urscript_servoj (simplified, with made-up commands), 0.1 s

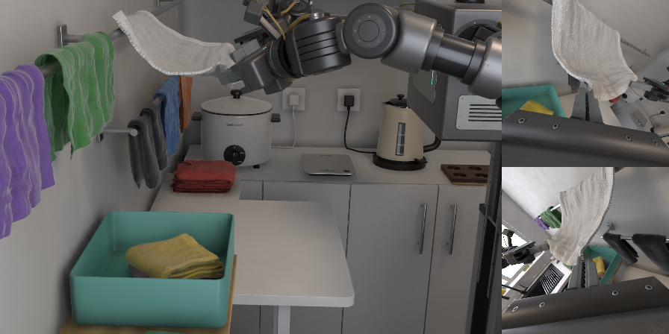R joints 90 4 -72 103 -43 -42 -48, 556 195 450, 58 76 -28, 68 -64 -34, 3. L joints 115 86 -100 107 -33 25 -74, 555 421 452, 68 -66 -33, -59 -75 29, 3. Torso joints 839. Base. Camera 497 1540 645, 2 -95 -30, -100 -2 1
right: servoj([1.5651, 0.0690, -1.2580, 1.7961, -0.7568, -0.7265, -0.8462])
right: rq_move(247)
left: servoj([2.0118, 1.4960, -1.7392, 1.8639, -0.5738, 0.4326, -1.2935])
left: rq_move(249)
set_torso([0.839])
set_base([0.000, 0.000, 0.0000])

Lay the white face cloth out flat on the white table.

right: servoj([1.5892, 0.0937, -1.2272, 1.9154, -0.8989, -0.7480, -0.6572])
right: rq_move(242)
left: servoj([2.0338, 1.5358, -1.7020, 1.9645, -0.6356, 0.4211, -1.2201])
left: rq_move(255)
